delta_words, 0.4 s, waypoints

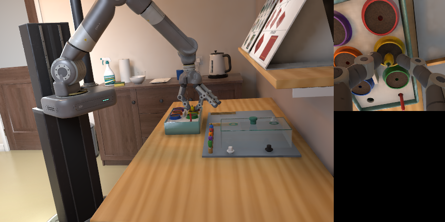R 97 330 1282, 2 100 -1, 89 -2 -45, 23, tips 0 -24 176, 30 123 158, 0 22 179, -30 124 157. Base. Camera 422, -2 26 97, 100 9 0

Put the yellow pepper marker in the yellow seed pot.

R left 1 up 1 near 2 tipaway 1 tipleft 2 close 12t500506500i500501499m500493500r500500500 B500500500
